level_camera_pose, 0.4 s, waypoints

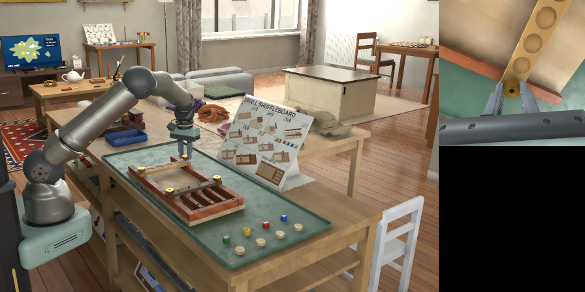R -134 612 1587, 0 100 0, -90 0 43, 25. Base. Camera 693, 0 34 94, 100 0 0
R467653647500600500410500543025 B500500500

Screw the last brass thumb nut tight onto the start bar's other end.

R467654647500600499410501543000
